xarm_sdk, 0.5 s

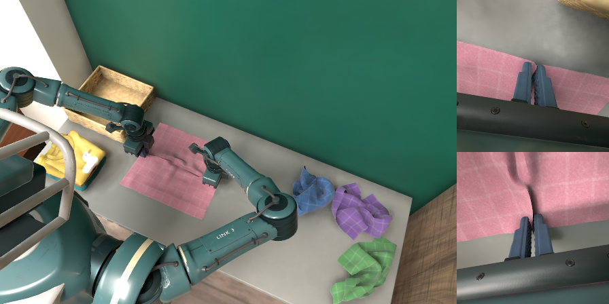R 455 -211 793, 0 0 -100, 100 2 0, 7. L 454 54 793, 0 -1 -100, 100 0 0, 6. Base. Camera -14 -397 1911, 46 15 -88, 39 -92 5
right.set_servo_cartesian([455.3, -210.7, 793.2, -179.9, 0.1, 91.3])
right.set_gripper_position(52)
left.set_servo_cartesian([454.1, 53.7, 793.3, 179.7, 0.3, 90.3])
left.set_gripper_position(49)
base.move(0.0, 0.0, 0.0)

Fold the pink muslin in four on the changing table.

right.set_servo_cartesian([454.4, -211.5, 789.2, -179.5, 0.1, 91.3])
right.set_gripper_position(56)
left.set_servo_cartesian([454.4, 53.8, 790.3, 179.7, 0.4, 90.3])
left.set_gripper_position(41)
base.move(0.0, -0.1, 0.0)
